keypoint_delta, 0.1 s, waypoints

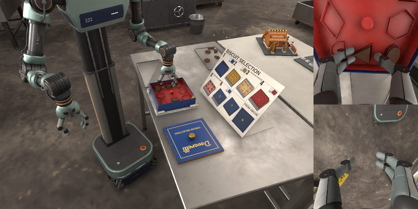R -376 668 637, 0 100 0, 80 0 60, 50, tips 0 -34 145, 12 33 146, -12 33 146. L 41 770 1079, 0 100 1, -97 0 -26, 46, tips 0 29 145, 12 -35 147, -12 -33 147. Base. Camera 822, -2 65 76, 100 4 0

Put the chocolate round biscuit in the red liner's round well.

R499500500504500503497500498t500500500i500500500m500500500 L500488502503500499495500495t500500500i500506500m500505500 B500500500
